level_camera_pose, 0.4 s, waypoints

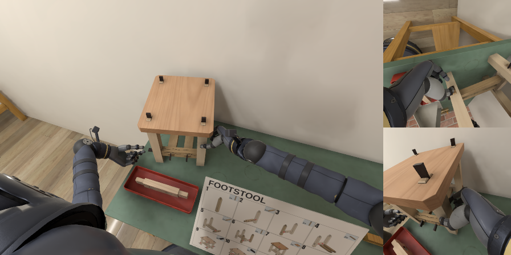R 48 588 402, -76 64 8, 11 1 99, 18, tips 16 23 124, 20 68 126, 6 44 65, -10 41 57, -21 40 52. L -223 691 424, 97 5 25, 5 -100 1, 10, tips 15 -29 124, 15 -64 125, 7 -44 75, -10 -40 66, -22 -39 59. Base. Head 22 51. Camera 770, 0 78 62, 100 0 0
R512647351424564508511501599018t500500500i500500500m500500500r500500500l500500500 L444673356597505525505400501010t500500500i500500500m500500500r500500500l500500500 B500500500 E500500

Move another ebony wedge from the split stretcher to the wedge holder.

R512647350424564508511500599003t501528491i500472489m500501498r500500499l500500499 L450672355597505525505400501010i500499500m500500499r500499500l501500500 B500500501
